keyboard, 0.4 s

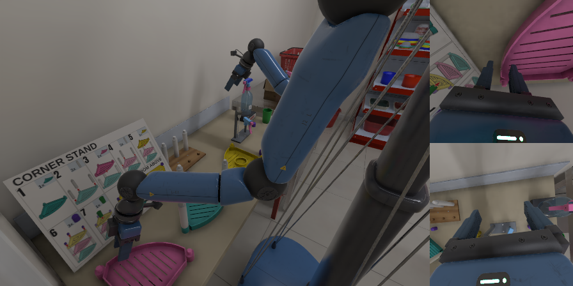R 91 335 1084, -43 86 26, 51 0 86, 94. L -269 573 327, -29 93 -20, 56 0 -83, 36. Base. Camera 1460, 0 54 84, 100 0 0

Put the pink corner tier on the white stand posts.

L> f12 x22
